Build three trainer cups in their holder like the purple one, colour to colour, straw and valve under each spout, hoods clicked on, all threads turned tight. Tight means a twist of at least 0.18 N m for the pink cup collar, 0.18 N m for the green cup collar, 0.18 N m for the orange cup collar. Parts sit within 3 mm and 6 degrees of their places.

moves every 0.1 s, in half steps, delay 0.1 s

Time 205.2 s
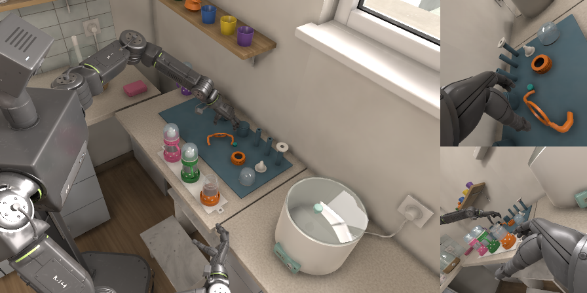C546 R502734381441513580580500560076t513495605i518583605m503584605r490584602l476584588e440709316 L518733505504599514405500530072t512503605i520419605m506419605r492466556l482467550e429658523

L484504521454504486500
L484506521453504488500
L484508521451504487500
L488508518452506485500
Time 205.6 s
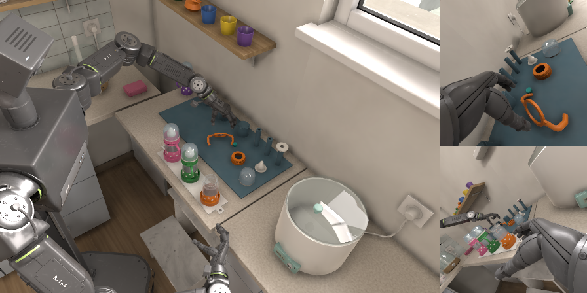C546 R502734381441513580580500560076t513495605i518583605m503584605r490584602l476584588e440709316 L516734508511598486406515530072t512503605i520419605m506419605r492466556l482467550e423661525

L490506515457506486500
L492504512461506486500
L491506511463504487500
L487512513460504488500
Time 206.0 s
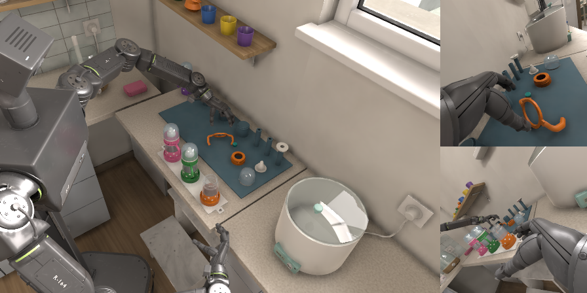C546 R502734381441513580580500560076t513495605i518583605m503584605r490584602l476584588e440709316 L515735510518591462409530528072t512503605i520419605m506419605r492466556l482467550e422667525

L483518518460504488500
L484528513466504490500
L484534506477502495500e507570471
hold
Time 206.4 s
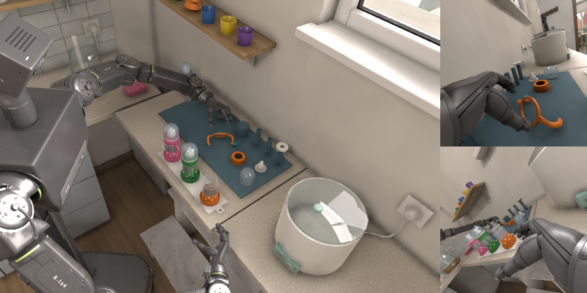C546 R502734381441513580580500560076t513495605i518583605m503584605r490584602l476584588e440709316 L513738512523579443412542523072t512503605i520419605m506419605r492466556l482467550e421681521

L492512497
hold
hold
hold
L503514485
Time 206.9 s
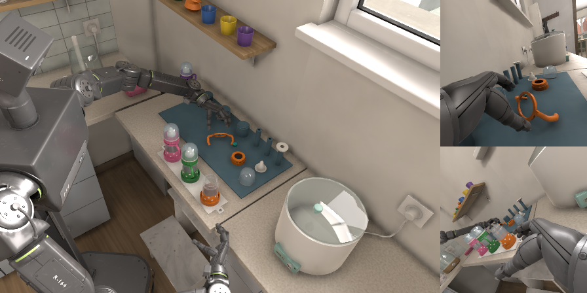C546 R502734381441513579580500560076t513495605i518583605m503584605r490584602l476584588e440708317 L512741512523577441412543521072t512503605i520419605m506419605r492466556l482467550e421686519

L508528474e510532481
L510536466e512542474
L508534469e509542475
L504522479
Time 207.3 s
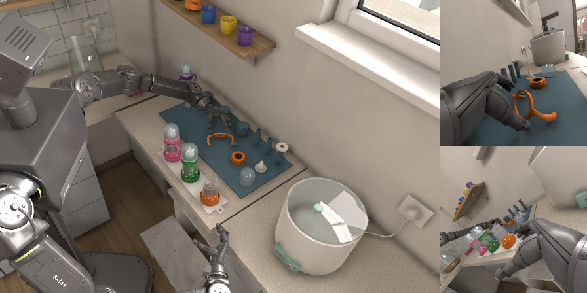C546 R502734381441513579580500560076t513495605i518583605m503584605r490584602l476584588e440708317 L514745509523577441412542521072t512503605i520419605m506419605r492466556l482467550e423692516

L501510488
hold
hold
hold
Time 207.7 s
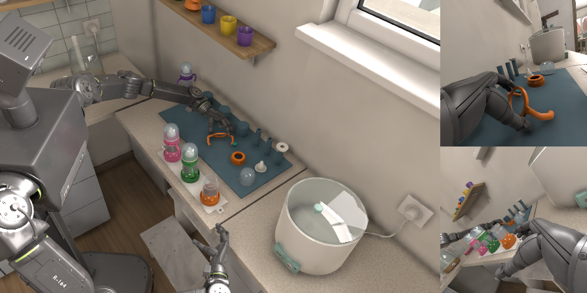C546 R502734381441513579580500560076t513495605i518583605m503584605r490584602l476584588e440709317 L514747507523577441412542522071t512503605i520419605m506419605r492466556l482467550e423693515

Lt500498500i500503500m500503500
Lt500493500i500509500m500509500
Lt500489500i500512500m500512500
Lt500488500i500512500m500512500
Lt500490500i500512500m500509500
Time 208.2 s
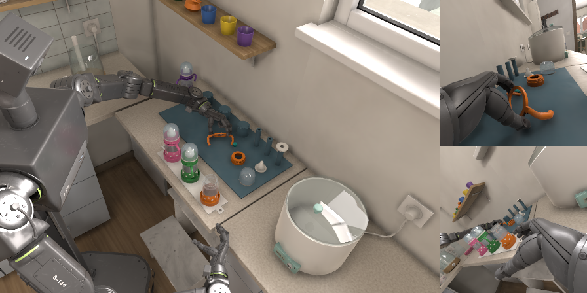C546 R502734381441513579580500560076t513495605i518583605m503584605r490584602l476584588e440709317 L515748507522577441412542522057t513496605i520428605m506427605r492466556l482467550e423693515

Lt500497500i500501500m499502500
Lt501487500i499503500m499505499r500500498l500500498
Lt501478498i499507499m499508498l501500498
Li499510499m500510498r500500497
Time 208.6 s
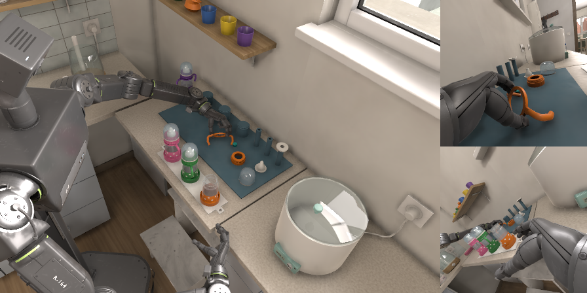C546 R502734381441513580580500560076t513495605i518583605m503584605r490584602l476584588e440709316 L515748507523577441412542521056t513496605i520429605m506428605r492466555l482467550e423693515

L498498499500502500500t501478498i499512499m500512498l501500498
Lm500513498r500500498
Lr500500498l500500498
L497496498r500500498l500500498
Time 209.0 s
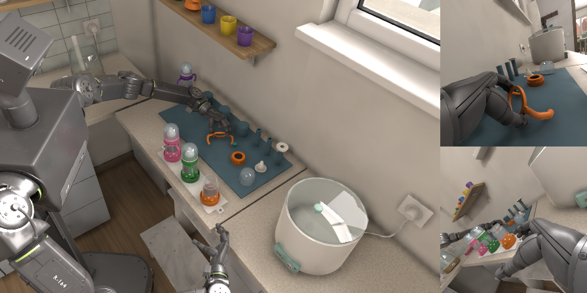C546 R502734381441513579580500560076t513495605i518583605m503584605r490584602l476584588e440709316 L515748507522577441412542522053t513494605i520430605m506428605r492466553l483467547e423693515

L490482501e488500507
L486464503501502498500r500500498l500500498e477492513
L483448496505506496500e470484521
L488438482511510495500e471478522
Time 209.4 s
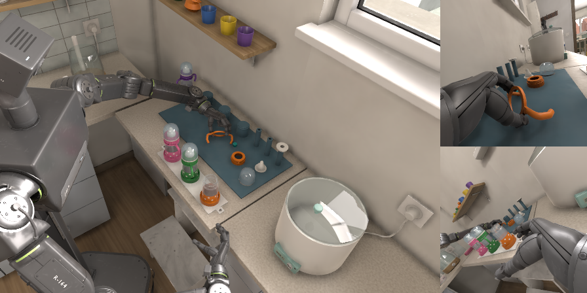C546 R502734381441513579580500560076t513495605i518583605m503584605r490584602l476584588e440709316 L513744507522577441412543523053t513495605i520430605m506429605r492467550l482467545e420692517

L495440453518518490500r500499498l500499499e479480517
L501446429525524488500
L508454412529528485500
L510460401532530485500
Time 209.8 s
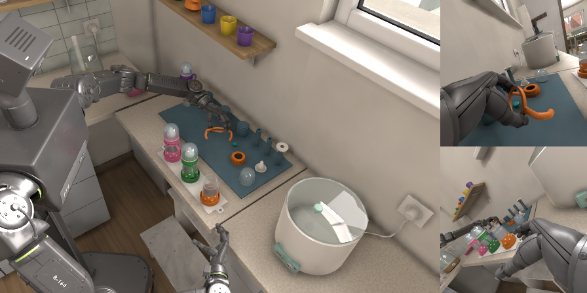C546 R502734381441513579580500560076t513495605i518583605m503584605r490584602l476584588e440709316 L513736502521582446417544534053t513495605i520430605m506429605r492466548l482466544e417689519

L511462400533532483500
L511462400533532483500r499499499l500499499
L511462400533532483500
L512462398533532483500
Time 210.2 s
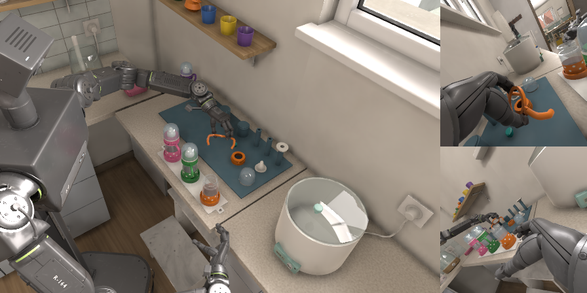C546 R502734381441513579580500560076t513495605i518583605m503584605r490584602l476584588e440709316 L515730485520589459429541557053t513495605i520430605m506429605r492466548l482466543e419686520

L512464398533532483500
L511464397532532485500e551496481
L505466398532532485500e552494479
L498466398533532483500
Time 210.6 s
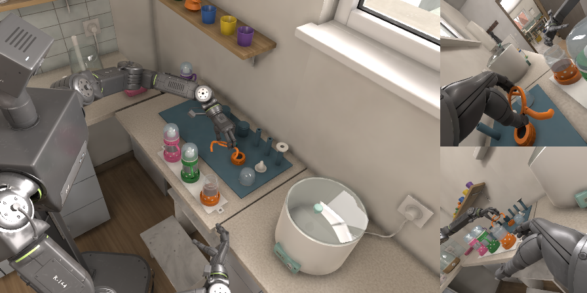C546 R502734381441513579580500560076t513495605i518583605m503584605r490584602l476584588e440709316 L518725469522594474445534576053t513495605i520430605m506429605r491465547l482465543e426685518

L485468399533532483500
L474472401533532483500
L460476404533532483500
L451480408533532483500
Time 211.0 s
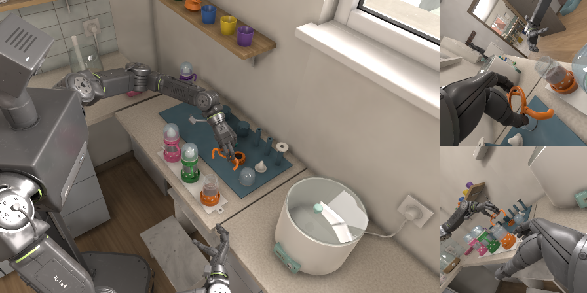C546 R502734381441513579580500560076t513495605i518583605m503584605r490584602l476584588e440709316 L517719452527596488463522590053t513495605i520430605m506429605r491465547l482465543e434684515

L444488410532530485500
L442502416529530485500
L448522430522522488500
L458536448514514493500
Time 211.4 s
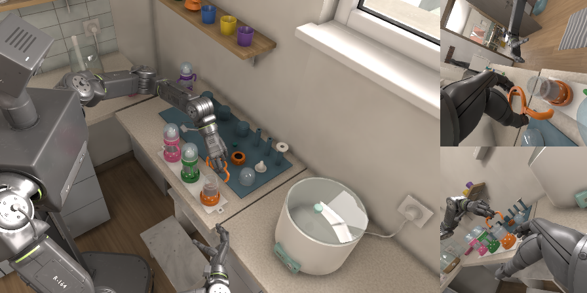C546 R502734381441513579580500560076t513495605i518583605m503584605r490584602l476584588e440709316 L509718437535594501482506598053t513495605i520430605m506429605r491465547l482465543e439685511

L474532471
hold
L495506497500502500500
Lt500478497i500510499m500511498r500499500
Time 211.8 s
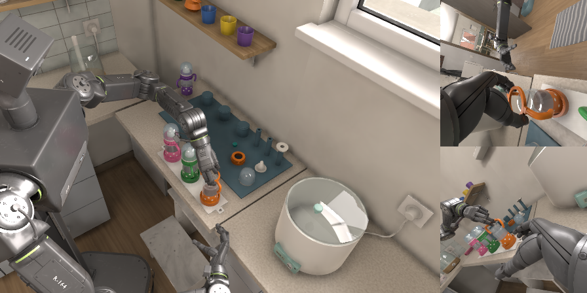C546 R502734381441513579580500560076t513495605i518583605m503584605r490584602l476584588e440709316 L504722430538592505488500599053t513495605i520430605m506429605r491465547l482465543e440688509

hold
L497500501
L496512499501498491500
L494524498501498484500
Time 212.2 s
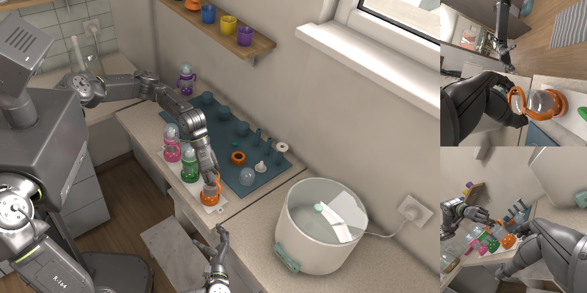C546 R502734381441513580580500560076t513495605i518583605m503584605r490584602l476584588e440709316 L504723430538592504489500599053t512495604i520431605m506429605r491464547l482465543e440688509

L494534498501498484500
L494534498
L497534498
L497534498
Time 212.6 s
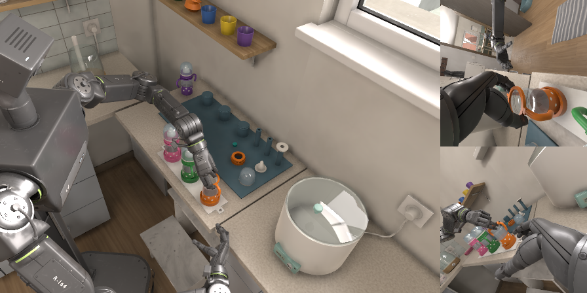C546 R502734381441513580580500560076t513495605i518583605m503584605r490584602l476584588e440709316 L504728430545589505488500599053t512495604i520431605m506429605r491464547l482465543e437691509

L498524499
Lt502478498
hold
hold
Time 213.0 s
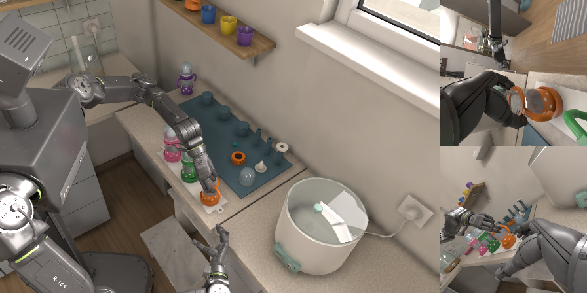C546 R502734381441513580580500560076t513495605i518583605m503584605r490584602l476584588e440709316 L504732430546589505488501599053t511495604i520430605m506429605r491464547l482465543e437692509

L502474501t504478498i499510500
L504450501
L504448501
hold
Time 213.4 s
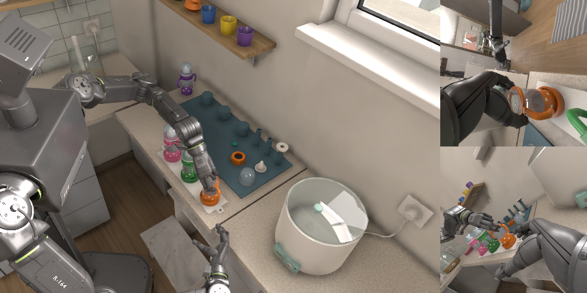C546 R502734381441513579580500560076t513495605i518583605m503584605r490584602l476584588e440709317 L504729430545589505488500599053t513495604i521430605m506429605r491464547l482465543e438691509

L497488501
hold
hold
L498498499
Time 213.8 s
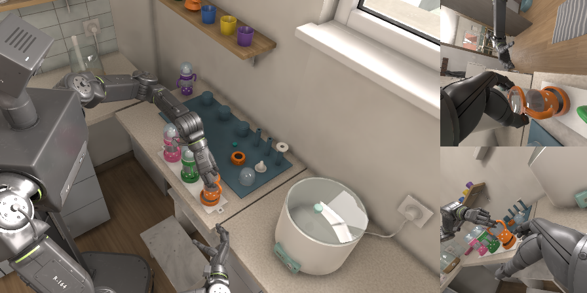C546 R502734381441513580580500560076t513495605i518583605m503584605r490584602l476584588e440709316 L505725430545589505488500599053t514495604i521430606m506429605r491464547l482465543e438689509

hold
L497498498501500503500
L496500499498500506500
L496502499497500508500
L496502499
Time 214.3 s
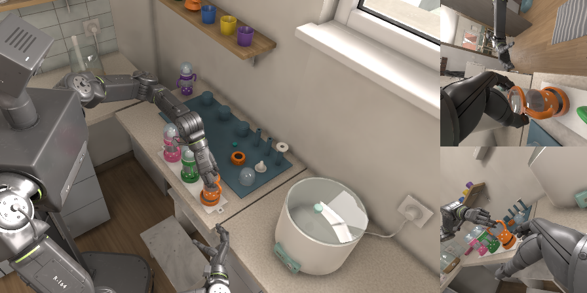C546 R502734381441513580580500560076t513495605i518583605m503584605r490584602l476584588e440709316 L504725430543590505488500599053t514495604i521430606m506429605r491464547l482465543e439689509

L496500499498500503500
hold
hold
hold
hold
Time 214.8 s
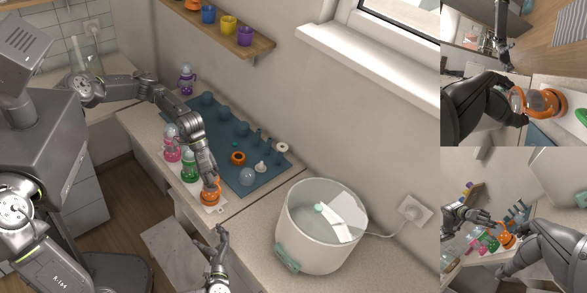C546 R502734381441513580580500560076t513495605i518583605m503584605r490584602l476584588e440709316 L504725430541591504488501599053t514495604i521430606m506429605r491464547l482465543e439689509

hold
L497500501
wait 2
L498508499
L498516499
L497524501
L497524501
